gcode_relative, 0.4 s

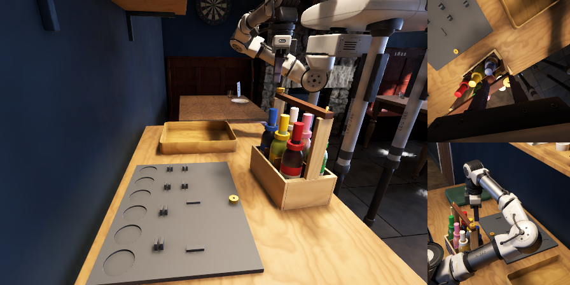R 519 217 343, 0 0 -100, -37 -93 0, 42. Base. Camera 843 896 427, -16 -90 -40, -99 17 2

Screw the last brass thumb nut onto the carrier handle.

G91 G1 X50.5 Y35.2 Z-26.6 A-0.2 B0.0 C15.7 S42.5
